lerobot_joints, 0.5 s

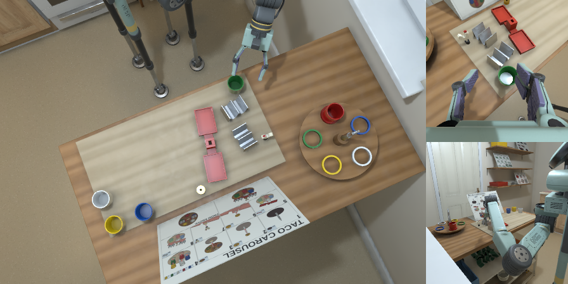R joints -90 81 61 132 69 76 10, 605 34 129, 39 -54 -75, -81 -58 0, 75. Torso joints 619. Base. Camera 849 -309 1120, -13 11 -99, 62 78 0
{"j1.pos": -89.9, "j2.pos": 81.5, "j3.pos": 60.8, "j4.pos": 132.2, "j5.pos": 68.8, "j6.pos": 76.4, "j7.pos": 10.1, "grip.pos": 63, "t1.pos": 619.1, "forward.pos": 0.0, "left.pos": 0.0, "turn_left.pos": 0.0}

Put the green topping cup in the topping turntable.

{"j1.pos": -90.3, "j2.pos": 78.1, "j3.pos": 64.2, "j4.pos": 136.3, "j5.pos": 69.6, "j6.pos": 76.0, "j7.pos": 13.0, "grip.pos": 63, "t1.pos": 619.2, "forward.pos": 0.0, "left.pos": 0.0, "turn_left.pos": 0.0}
